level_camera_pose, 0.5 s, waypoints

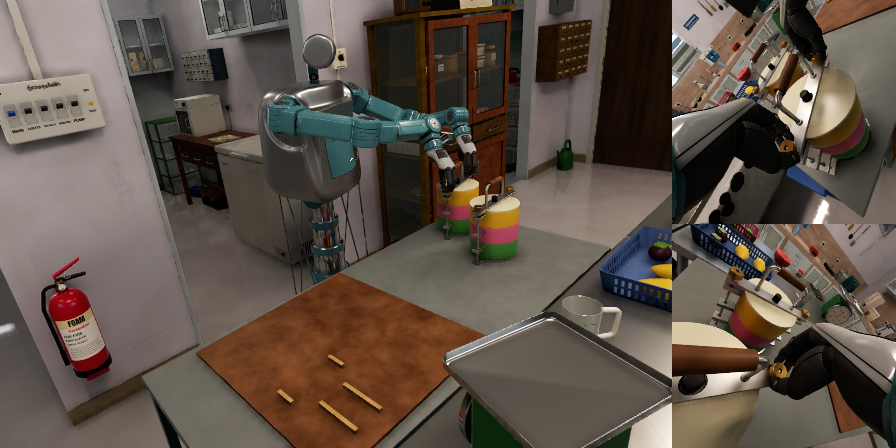R 333 516 1472, 0 100 0, 24 0 -97, 17, tips 13 30 124, 24 63 125, 6 62 125. L 448 516 1636, 0 100 1, -23 -1 97, 17, tips 16 -31 124, 24 -62 125, 6 -64 125. Base. Camera 714, -4 38 92, 99 11 0
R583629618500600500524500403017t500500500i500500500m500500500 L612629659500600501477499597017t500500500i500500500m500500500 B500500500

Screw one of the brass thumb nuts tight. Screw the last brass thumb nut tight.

R583629618500600500488500401003t505513496i499495499m500495498 L612629659500600500512500599002t499486496i499506498m500507497 B500499500
